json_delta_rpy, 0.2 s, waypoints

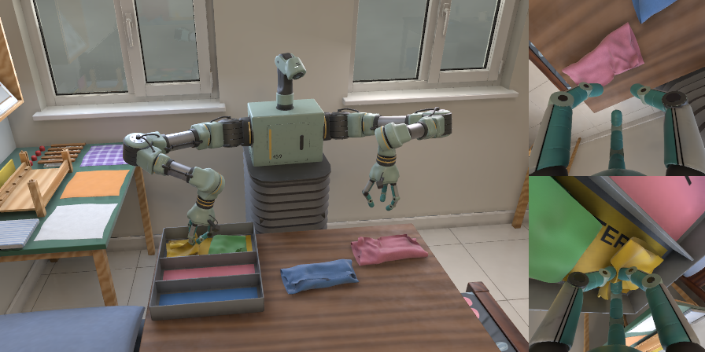R 345 -374 52, 0 -30 -95, 2 -95 30, 2, tips 0 -10 146, 6 5 146, -9 4 145. L 420 257 190, 0 0 -100, -1 -100 0, 46, tips 0 31 147, 27 -15 147, -27 -16 147. Base. Camera 1638 -288 973, -88 11 -47, 13 99 -2

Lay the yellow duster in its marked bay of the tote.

{"right": {"position": {"x": 0.2, "y": 16.1, "z": -6.0}, "rotation": {"roll": 0.6, "pitch": -0.1, "yaw": -0.4}, "grip": 0.17, "thumb": {"thumb_x": 0.0, "thumb_y": 23.9, "thumb_z": -15.5}, "index": {"index_x": -27.7, "index_y": -17.7, "index_z": -24.5}, "middle": {"middle_x": 27.4, "middle_y": -14.4, "middle_z": -21.4}}, "left": {"position": {"x": -0.3, "y": 0.2, "z": 0.1}, "rotation": {"roll": -0.5, "pitch": -0.2, "yaw": 0.1}, "thumb": {"thumb_x": 0.0, "thumb_y": 0.1, "thumb_z": 0.0}, "index": {"index_x": -0.7, "index_y": 0.3, "index_z": 0.0}, "middle": {"middle_x": -0.1, "middle_y": -0.1, "middle_z": -0.1}}, "base": {"forward": 0.0, "left": 0.1, "turn_left": 0.0}}
